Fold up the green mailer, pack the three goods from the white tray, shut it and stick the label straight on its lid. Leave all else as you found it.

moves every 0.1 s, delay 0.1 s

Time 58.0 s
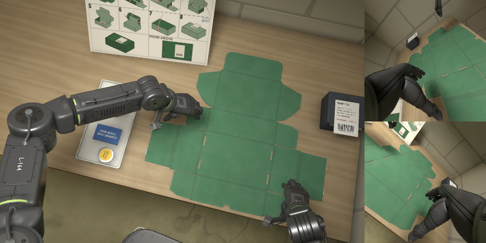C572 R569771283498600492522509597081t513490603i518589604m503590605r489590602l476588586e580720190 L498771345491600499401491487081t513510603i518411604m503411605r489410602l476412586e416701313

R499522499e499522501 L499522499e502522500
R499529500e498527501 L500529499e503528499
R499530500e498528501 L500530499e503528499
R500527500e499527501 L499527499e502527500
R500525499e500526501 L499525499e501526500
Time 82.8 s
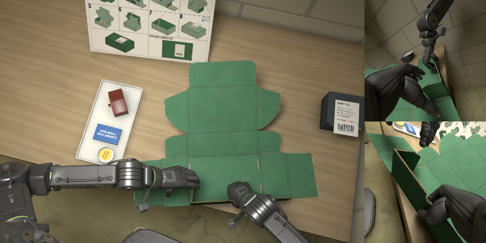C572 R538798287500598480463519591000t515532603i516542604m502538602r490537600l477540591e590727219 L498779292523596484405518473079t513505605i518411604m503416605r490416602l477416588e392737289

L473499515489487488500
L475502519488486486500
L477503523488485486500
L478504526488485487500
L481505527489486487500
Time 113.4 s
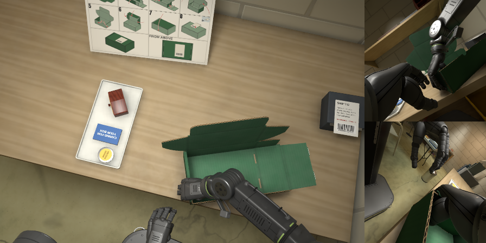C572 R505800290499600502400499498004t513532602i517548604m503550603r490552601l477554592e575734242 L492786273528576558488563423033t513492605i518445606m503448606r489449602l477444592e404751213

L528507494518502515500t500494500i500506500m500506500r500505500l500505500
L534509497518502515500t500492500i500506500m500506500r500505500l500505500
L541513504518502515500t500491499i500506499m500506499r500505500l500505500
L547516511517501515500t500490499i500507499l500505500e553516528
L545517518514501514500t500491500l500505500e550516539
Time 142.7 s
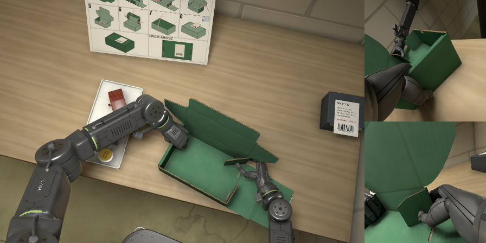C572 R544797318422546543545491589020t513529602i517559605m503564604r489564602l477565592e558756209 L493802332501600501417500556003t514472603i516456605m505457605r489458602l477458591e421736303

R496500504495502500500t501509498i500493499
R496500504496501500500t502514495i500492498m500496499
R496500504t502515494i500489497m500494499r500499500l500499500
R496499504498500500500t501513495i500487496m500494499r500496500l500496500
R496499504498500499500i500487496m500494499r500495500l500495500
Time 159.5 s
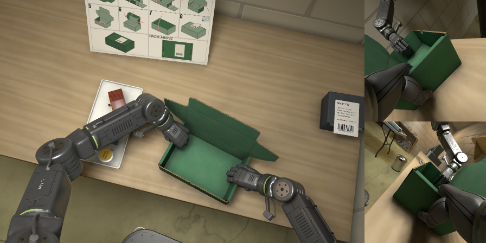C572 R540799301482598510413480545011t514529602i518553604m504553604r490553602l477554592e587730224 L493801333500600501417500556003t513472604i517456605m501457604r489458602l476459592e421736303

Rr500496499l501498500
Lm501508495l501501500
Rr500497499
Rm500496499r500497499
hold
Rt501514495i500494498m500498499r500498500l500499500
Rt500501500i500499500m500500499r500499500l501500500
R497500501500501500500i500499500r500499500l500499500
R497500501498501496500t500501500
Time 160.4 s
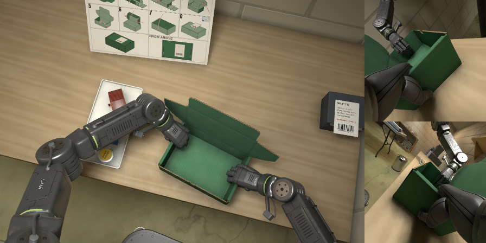C572 R540799301482598510413480545012t514528602i518553604m504553604r490553602l477554592e587730224 L493801333500600501417500556003t513472604i517456605m502457604r489458602l476459592e421736303

R498500501495501491500
R498499501494501488500t499498501i500502501m500503502r500501500l499501500
R498499501493501488500t500503500i500500501m500502501r500498500l499500500e503487517
R498499501493501488500t500509498i500497499m500500501
R498499501494501489500t501511497i500495498
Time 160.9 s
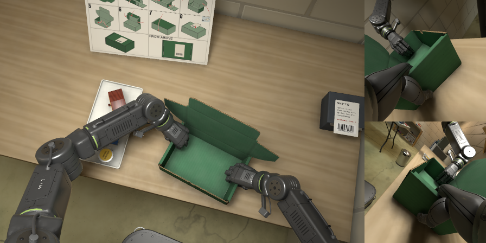C572 R540799302494600504412493547016t513526604i518554605m504555605r490553602l477553592e588727228 L493801333501600501417500556003t513472604i517456605m502457604r489458602l476459592e421736303

R499499500t500508498i500497499
R499499500498500497500t500506499
Rt500505499i500499500
Rt501512496i499495498m500498499r500498499l501499500
Rt502523490i499489496m500495498r500496499
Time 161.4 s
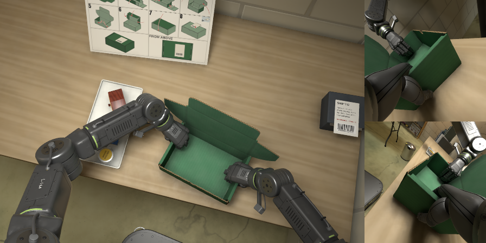C572 R540798302503600498412504547014t513527604i518553605m504554605r490552602l476553592e588725232 L493801333501600501417500556003t513472604i517456605m502457604r489458602l476459592e421736303

Rt504531484i499484494m500493497r500495498l501498500
hold
Rm500494498
Rt504527486i500488495m500495499l500499500
R497499500501500501500i500487495l500499500
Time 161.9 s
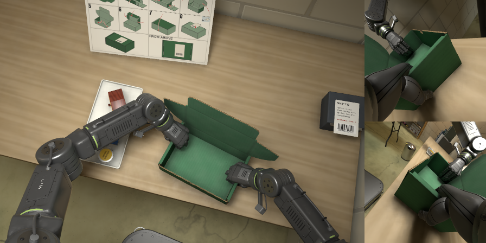C572 R541798301503600498412504547004t513532602i517548604m503549603r489549601l477551592e588724231 L493801333500600501417500556003t513473604i517456605m502457604r489458602l476460592e421736303

R498499500502500504500
R499499499504500508500l500499500 Lt501467483i499517491r501504498l500501499
R500499499505500509500l500499500
R500498499506500510500t503527485
R500498500506500510500m501495497l500498500
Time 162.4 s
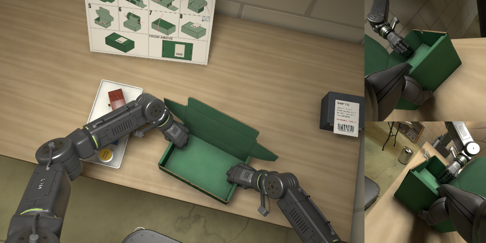C572 R540798301495600502412495547004t514532603i518548604m503549604r489549601l477550592e588726229 L493801333500600501417500556003t513473604i517456605m502457604r490458602l476460591e421736303

R500499500505500508500
R499499500
R499499500502501503500
R499498500501501502500l501499499
hold
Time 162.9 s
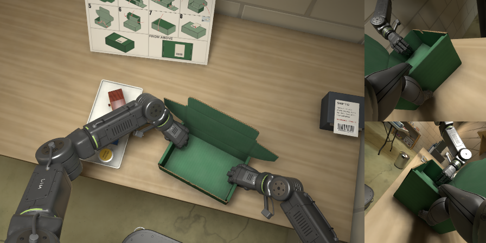C572 R540798301488599506412486546004t514532603i518548604m504549603r489549601l477550592e588728226 L493801333500600501417500556003t513473604i517456605m502457604r490458602l476459591e421736303

Rt503527486
hold
Rr501497499
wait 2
R498500501499501497500 Li500516492l502502499
R497502501497501494500i499488495
R496503501495501491500
R495504501495501490500t503526486i498487494m500494497 Li501515493
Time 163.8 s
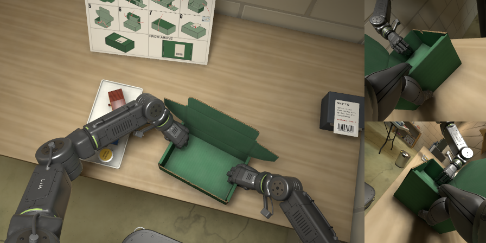C572 R541799301491599505412490547004t514532603i518548604m504549603r490549601l478550591e588727227 L493801333500600501417500556003t513473604i516456605m502457604r490458602l476460591e421736303

R495509501496501492500
R496515500
R497519500
R497521500t502521490i500491496m500498499r500499500l499500500
R498519500t501508497i500497499m500499500l499500500
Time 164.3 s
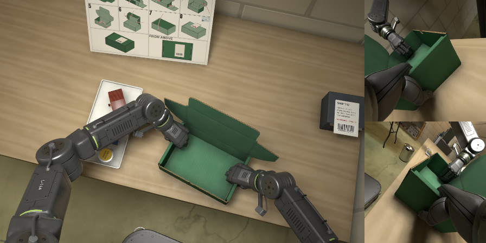C572 R540800301501600500412500548003t513531603i516547603m504548602r490548601l478549591e587726230 L493801333500600501417500556003t512473604i515456605m502457604r490458602l476460591e422735303

Rt500501500i500502501m500501501r500501500l500501500
Rt500501500i500503501m500502501r500502500l501502500
Rt500501500
Ri500501500m500501500r500502500
Rt500503499m500499500
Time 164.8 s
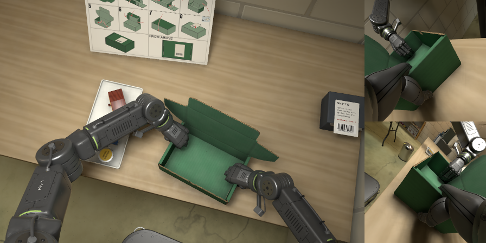C572 R540801302501600503412500548009t514527604i516549604m504549603r490549601l477550591e587727230 L493801333500600501417500556003t512472604i515456605m502457604r490458602l476460591e422735303

R499514497t500504499i500499500m500499500
Rt500505498
hold
Rt500506498
hold
Rt500507498 Lt503467483i501514493r500503498
R499511497i500501500m500501500l501501500 L501500499500498500500t501482493i501507497m501504498r500502499l501501500
R499507497496498501500 L500496499499496500500t499500500i499500500m500501500r501500500l499500500
R499502497t500507497e500497505 L499492499499494500500t499501500i498499500m500499500r500499500l500499500
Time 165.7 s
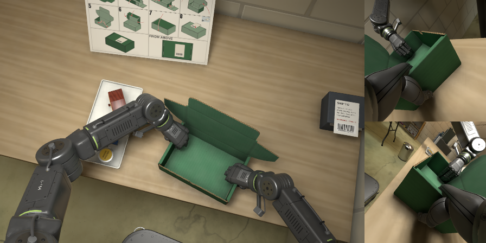C572 R540801302501600503412499548009t514527603i516548604m504548603r490551601l477551591e587727230 L493801333500600501417500556004t513473604i518456605m502457604r489458602l476460591e422736303

R499497498497498500500t500507497 L499489500500493500500t500501500i499499500m500498500r500498500l499498500
R499495498t500508497 L498489500500494499500t500501499i499498499m500498499r500498500l500498500
Lt500501500i499497500m500497500r500497500l500497500
Lt500502499i500493500m500492500r500491500l502492500
R499498498i500498499m500498499 Lt501502501i501493501r500491500l502485499
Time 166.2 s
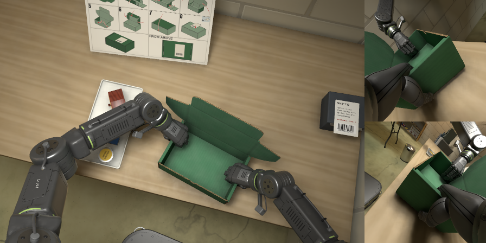C572 R540800302501600500411501546007t513531602i516550604m504550603r490551601l478552591e588725231 L493798333500600500413500549011t512477604i515454604m502454604r490455602l475456592e417735303

Rt500502500i501500500m499502501r499498501l499499500 Lt501499501i503503501m501504501r500505500l502501500
Rt501508498i501496499m499500501 Li502504501m501504501r500505500
Rt501515495i501493498m500498500 Lt500498500i501506500m501505500r500506499l500505500
Lt500497499i500506499m501504499r500504499l500504500
Rt501514495i500492498m500497499r501498499l500498500 Lt501489498i500506498m500503499r500505500l500503500
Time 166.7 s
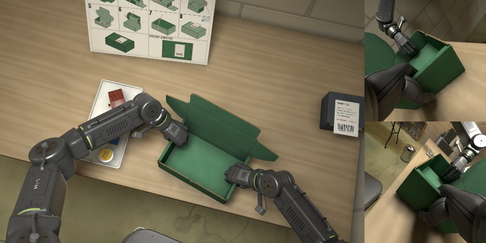C572 R540800301501600499411501546006t514532602i517550604m503550604r489549602l477551591e588725231 L493798333501600500413500549011t513477605i517453606m503453606r489454602l477454592e417735303

Rt501514495m500497499r501497499 Lt502481494i500508496m500504498l500505500
Ri500491497m500496499l500498500 Lt502476492i499509496m500504498r501503499
Rt501516494r500498499l500498500 Lt502478492i499509496r501505498
R498500503500498501500m500496499 L497499501500499500500t502478492m501504498l501502499
R495500510500496501500i499491497 L492499504500496500500l501503499
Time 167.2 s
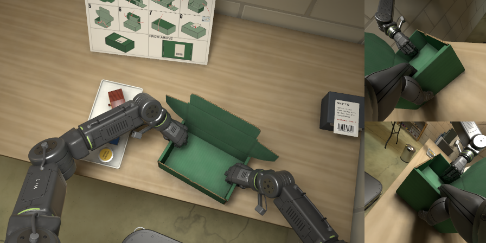C572 R540800301501600499411501546005t514532603i518549605m504549604r490549602l477549591e588725231 L493798333501600500413500549005t513474604i517457605m503456604r489457603l476457592e417735303

R492499517500494500500 L486499507500493500500m500504498
R490499521500493500500r500499500l501500500 L483500508500492500500r501505497l501502499
R489499522500492500500 L483500508500492500500
R489499521501492500500 L483499507500492500500
R489499521501492500500 L484499507500492500500
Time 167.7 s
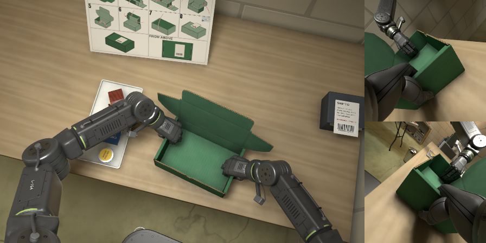C572 R537800308500600499408501539005t514532603i517549605m503549605r490549602l477548591e583727238 L488798336500600501409500542005t513474605i517457605m503457604r489457602l477457592e413735302

R489499520501492500500 L484499506500492500500
R491499517500494500500t501509497i500495498m500498499 L487499505500493500500t501488496i500504498m500502499r500502499l501501500
Rt500501500i500501500m500501500r500501500 L492499503t500499500i500499500m500499500r500500501l500499500
Rt500499500l500501500 Lt500501500r500499500
Rt500499500i500502500m500502500r500502500l500502500 Lt500501500i500498500m500498500r500498500l500499500
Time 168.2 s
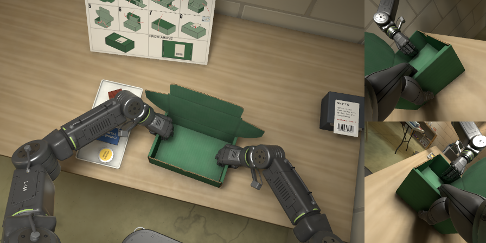C572 R533800316500600499404500530005t514531603i517549605m503549605r490549602l477548591e577728246 L482798338500600501406500533005t513475605i517457605m503457604r489457602l477457592e407734301

Rt500498500i500502500m500502500r500503500l500503500 Lt500501500i500498500m500497500r500497500l500497500
Rt500498500i500503500m500503500r500503500l500504500 Lt500502499i500497500m500497500r500497500l500496500
Rt500490500i500508500m500509500r500509500l499510500 Lt500507499i500489500m500489500r500488500l499488500
Rt499488500i500510500m500510500r500509500l500510501 Lt500510500i500484501m500488501r500484500l500483500
Rr500509500l500510500 Lt500507500i500486501m500487501r501487499
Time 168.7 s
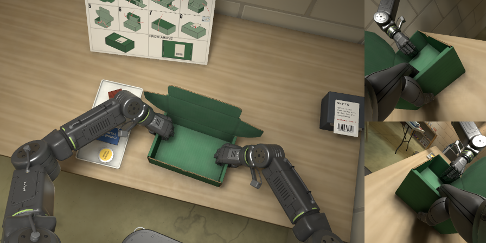C572 R533800316500600500404500529015t513527604i517554605m503554605r489554602l477554592e576728247 L481798339500600500405500532015t512479604i517452605m503451604r489452603l477451592e407734301

R500500499l500507500 Lt500502500m500491500r501492499l500490500
Rt500498501m500502501 Lt500499500m500495500l500496500
Lr500498500
Lt500499500i501499500
hold
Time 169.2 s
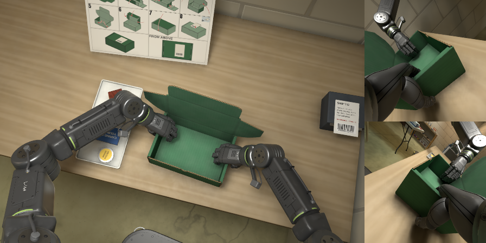C572 R533800316500600500404500529033t513516605i517562605m503563606r489563602l477565592e576728247 L481798339500600500405500532034t512484604i518438606m503437605r490437602l477436592e407734301

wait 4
R500499498 L500499497
R501499497 L500498497
L500498497
hold
hold
hold
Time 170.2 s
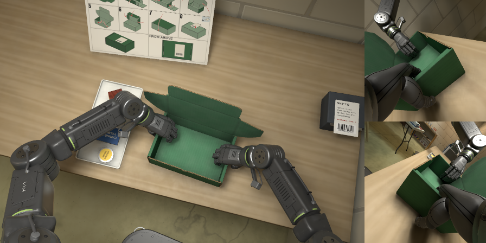C572 R533800316500600500404500529033t513516605i517562605m503563606r489563602l477565592e577728246 L482797338500600500405500532034t512484604i518438606m503437605r490437602l477436592e407734301

R499478499 L500478499
R499456499 L500456499
R500439499e522472498 L499439498
R500436496 L498436495e483476511
R498439486 L493439488
R496445477 L487446482500499499500t500503500i500497500m500497500r500497500l500497500
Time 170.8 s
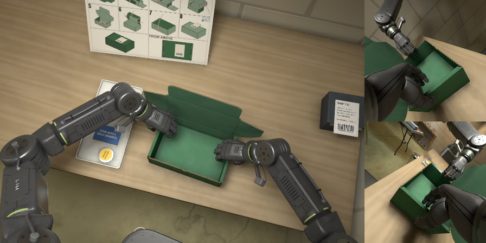C572 R533783316501600500404501529033t513516605i517562605m503563606r489563602l477565592e583720245 L481781338500600501405500532034t512484604i518438606m503437605r490437602l477436592e401728303

R497462478 L475469486504497495500t500508500i500492500m500492500r500492500l500491500
L467492495508494489500t500513500i500486500m500487500r500486500l501489499
L466508504511491485500t500514500i500486500m500486500r500486500l501489498
L471512509511489483500
L475512511510488483500l499495498
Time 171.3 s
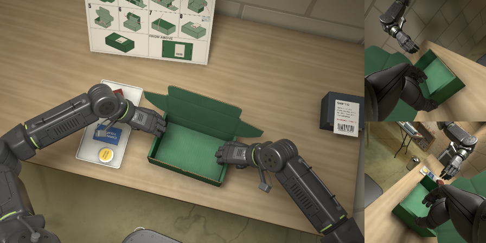C572 R533768309500600500404500529033t513516605i517562605m503563606r489563602l477565592e590714240 L472769334510599509404507527058t512496605i518425606m503425605r490424602l477424591e385722298

L476512513510488484500
L475513517508486485500
L473515522504484488500
L472516527498482493500
L473517529493482499500
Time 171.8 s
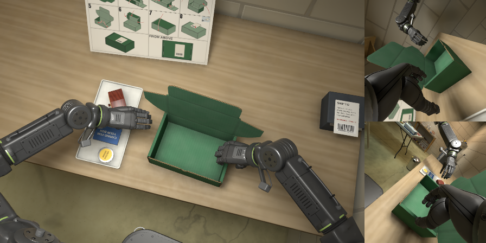C572 R533768309500600500404500529033t513516605i517562605m503563606r489563602l477565592e589714240 L462774342529592525404527510068t512501604i518421606m503421605r490420602l477422591e375721287

L478515529489484505500
L482513527487486509500
L485511525486487512500
L485511524485488514500e517495523
L481513529485489515500
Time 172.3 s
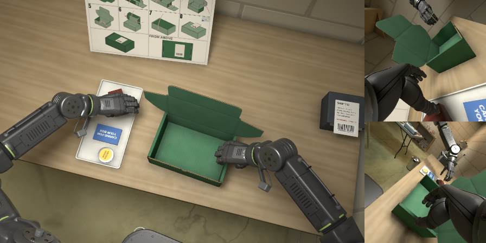C572 R532769310500600499404500529033t513516605i517562605m503563606r489563602l477565592e589714241 L452781354519597516404521484068t512501604i518421606m503421605r490420602l477422591e377722289

L479515533487490515500
L483512526491493511500
L491506514
hold
hold
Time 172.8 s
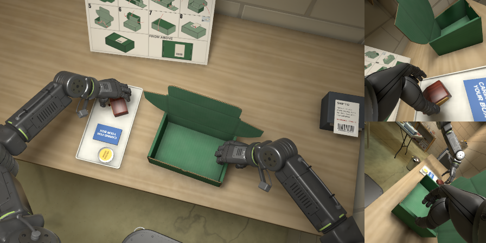C572 R533769310500600499404500529033t513516605i517562605m503563606r489563602l477565592e589714241 L444787365500600500405500470068t512501604i518421606m503421605r490420602l477422591e386722298

hold
hold
R501486499499507502500t500503499m500499499r500498500l500498500 L501506498
R503471499498514504500t500508498i500498500m500498499 L501512496500501500500
R505460499498520505500t500502500i500501501m500499500 L501516495500502500500
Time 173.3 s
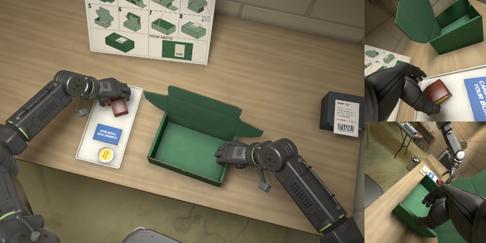C572 R532768310500600499405500531033t513517605i517562605m503563605r489563602l477565592e590714240 L444787365500600500405500470068t512501604i518421606m503421605r490420602l477422591e386722298

R505458499497521506500t500505499i500498500m500499500 L501516495
R506459499497521506500t500497501i500499500 L501515497
R506459500497521506500m500499500e510482490 L501513498500501500500
R506460501497522506500t500496501e510481489 L500511499
R506460501497522506500t500498500 L500508499
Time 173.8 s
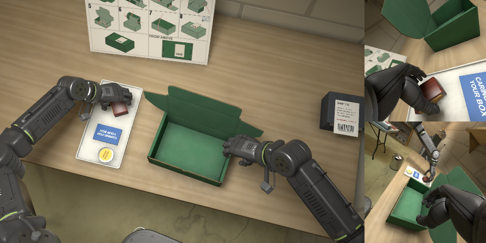C572 R535751310491600497419495558028t513520604i517561605m503561605r489561602l477563592e595707235 L445794363500600500404500471068t512501604i518421606m503421605r490420602l477422591e389726298

R507461501497522507500 L500506499
R508461501497521506500 L500505499
R508463503497521506500 L500505499
R509463507497521506500 L500505499
R510463511497522506500 L500505499
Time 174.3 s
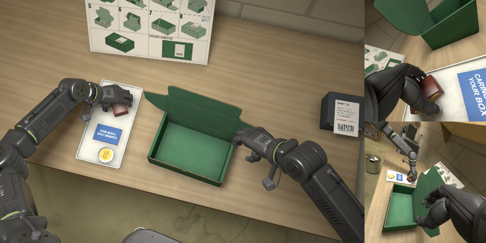C572 R537736310482598496439492579030t513518604i517561605m503561605r489561602l477563592e598700230 L445797363500600500404500472068t512501604i518421606m503421605r490420602l477422591e391727298

R511464513497522506500 L500504499
R512464516497522506500 L500503499
R512465518497521506500
R513465520497521506500e498484511
R513467520498520506500
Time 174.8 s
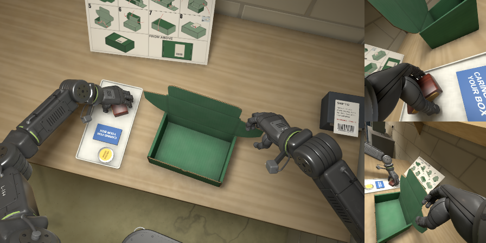C572 R542719317472596499471492595030t513518604i517561605m503561605r489561602l477563592e599694232 L445799364500600500404500472068t512501604i518421606m503421605r490420602l477422591e392728298

R510477514499515504500
hold
hold
R500499499500500500500 Lt500497500i500501500m501503500r500503500l500503501
Lt500491500i500507500m501509500r500509500l500509501
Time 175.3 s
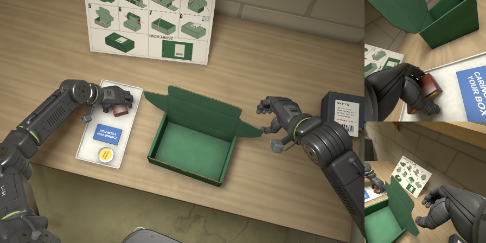C572 R545710323467594503490493599030t513518604i517561605m503561605r489561602l477563592e598690235 L445799364500600500404500472068t512501604i518421606m503421605r490420602l477422591e392728298

Lt500487500i500511500m500512500r500512500l500512501
Lt500488500i500510500m500512500r500512500l500510500
Lt500490500i500510500m500510500r500507500l499503499
Lt500501500i500504500m500501500r500505500l500502500
Lt500495500i500501500r500502500l499500500
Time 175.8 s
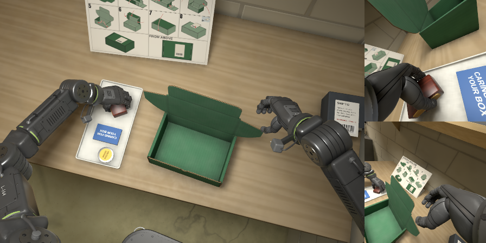C572 R545710323467594503490494599030t513518604i517561605m503561605r489561602l477563592e598690235 L445799364500600500404500472045t513490605i518432606m503433605r490434602l477435592e392728298

Lt501487498i499502499m500501499
Lt501480497i499506499m500504499
Lt501483497
Lt500483497i500510499m500507499l501502500
hold
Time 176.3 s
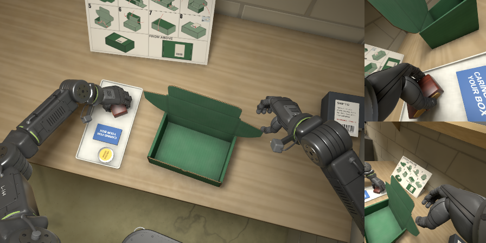C572 R545710323467594503490494599030t513518604i517561605m503561605r489561602l477563592e598690235 L445799364500600500404500472043t514488604i517431605m503432605r490434602l476435592e392728298

hold
L501478497t499483497r500503500l500501500
L503459493501499500500
L511452480501497500500
L520459465500496499500
L529466454500499495500
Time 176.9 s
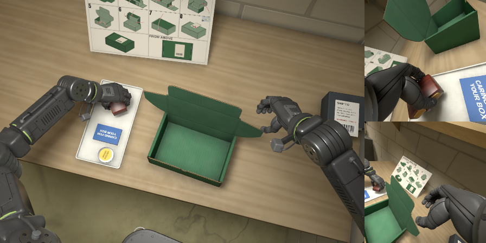C572 R545710323467594503490494599030t513518604i517561605m503561605r489561602l477563592e598690235 L446789362499600501404500471043t513488604i517432605m503433605r489434602l477436592e386723297

L536470451501501490500
L541473453501502487500e486493491
L545475456501500487500
L550477460500497488500t498483497
L554480463499494490500
